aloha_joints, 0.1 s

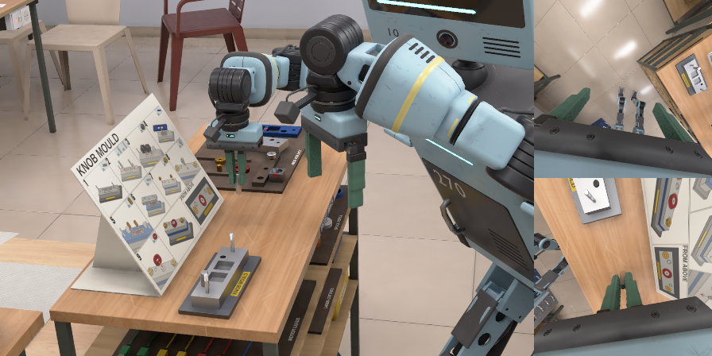R joints 114 72 -74 117 94 -101 -4, 430 -366 131, 0 0 -100, 76 -65 0, 10. L joints 149 32 -85 79 -67 115 -126, 508 200 365, 1 0 -100, 0 -100 0, 110. Torso joints 388. Base. Camera 1074 1230 920, -37 -83 -42, -90 43 -5
[2.602, 0.562, -1.482, 1.383, -1.165, 2.001, -2.206, 1.00, 1.997, 1.256, -1.298, 2.045, 1.649, -1.767, -0.064, 0.09, 0.388, 0.000, 0.000, 0.000]

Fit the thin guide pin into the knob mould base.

[2.607, 0.560, -1.480, 1.379, -1.163, 2.005, -2.207, 1.00, 2.052, 1.099, -1.356, 1.966, 1.640, -1.757, 0.015, 0.00, 0.386, 0.000, 0.000, 0.000]
